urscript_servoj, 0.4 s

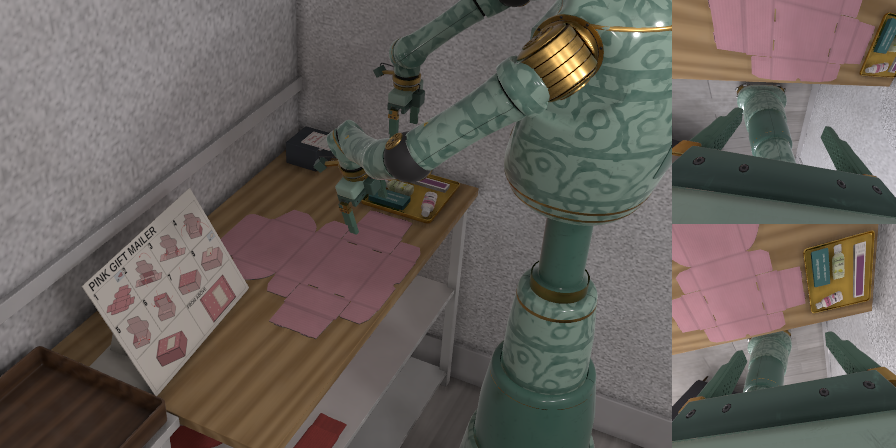R joints 69 27 -111 57 107 -64 52, 499 -251 1146, 0 -1 -100, 0 -100 1, 110. L joints 45 16 -72 59 90 -78 51, 432 78 1114, -11 -27 -96, -12 -95 29, 110. Torso joints 753. Base. Camera -323 1626 2276, 39 -72 -57, -88 -48 1
servoj([1.2080, 0.4628, -1.9444, 0.9950, 1.8654, -1.1153, 0.9003]) # right
rq_move(0) # right
servoj([0.7847, 0.2763, -1.2583, 1.0283, 1.5746, -1.3589, 0.8858]) # left
rq_move(0) # left
set_torso([0.753])
set_base([0.000, 0.000, 0.0000])

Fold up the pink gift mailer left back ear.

servoj([1.2089, 0.4638, -1.9445, 0.9966, 1.8656, -1.1158, 0.9008]) # right
servoj([1.0085, 0.2168, -1.6034, 0.9275, 1.6916, -1.2915, 1.0337]) # left
set_base([0.000, 0.000, 0.0001])
